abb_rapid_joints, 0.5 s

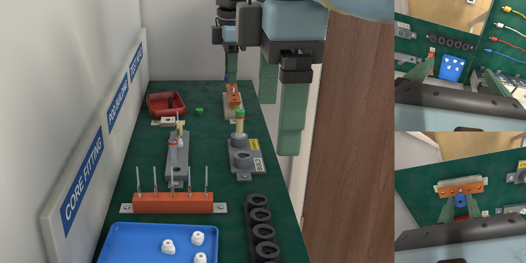R joints 84 67 -76 93 -100 81 -157, 472 -439 885, 0 0 -100, -6 100 0, 27. L joints 100 22 -75 98 -96 103 -106, 468 71 1023, 0 0 -100, 0 100 0, 110. Torso joints 467. Base. Camera 553 461 1206, 0 -89 -46, -100 1 -1
T_ROB_R: MoveAbsJ [83.7,66.8,-76.3,93.4,-100.2,81.1,-157.0], vmax, fine, tool0;
T_ROB_R: g_MoveTo 26.8;
T_ROB_L: MoveAbsJ [100.4,22.4,-75.2,98.3,-96.1,102.5,-105.8], vmax, fine, tool0;
T_ROB_L: g_MoveTo 110.0;
Set_torso [466.6];
Set_base [0.0,0.0,0.0];

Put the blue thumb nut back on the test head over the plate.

T_ROB_R: MoveAbsJ [83.2,67.6,-77.6,94.8,-100.5,79.5,-165.6], vmax, fine, tool0;
T_ROB_R: g_MoveTo 21.2;
Set_base [-0.1,-0.1,0.0];
